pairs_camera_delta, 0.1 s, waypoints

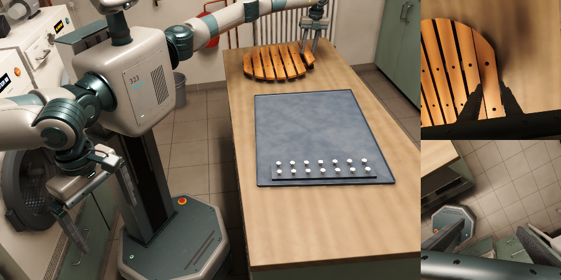R -220 177 720, 12 79 61, -56 56 -62, 128. L 487 -446 1680, -4 79 61, 100 5 0, 39. Base. Camera 791, -12 -79 -60

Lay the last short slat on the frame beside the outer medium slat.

R: position x=+0 y=+0 z=+0 rotation rx=+0.0 ry=+0.0 rz=+0.0 | L: position x=+2 y=+1 z=+2 rotation rx=+0.3 ry=+0.3 rz=+0.0 grip=-14 | base forward=+0 left=+0 turn_left=+0.0
